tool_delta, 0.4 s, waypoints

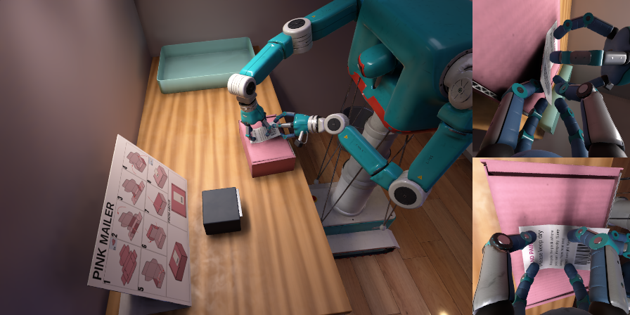R 44 701 748, 25 97 5, 80 -18 -58, 58, tips 0 -35 123, 37 0 123, 0 36 123, -34 0 123. L 113 691 763, -86 34 39, -52 -57 -64, 19, tips 0 16 123, 18 0 125, 0 -16 123, -16 0 123. Base. Camera 795, -4 75 66, 100 6 0

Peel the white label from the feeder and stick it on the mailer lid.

R500499511500502500510t500490502i500500500m500500500r482500502 L500497495500500500499t500500500i498500499m500500499r500500500 B500500500
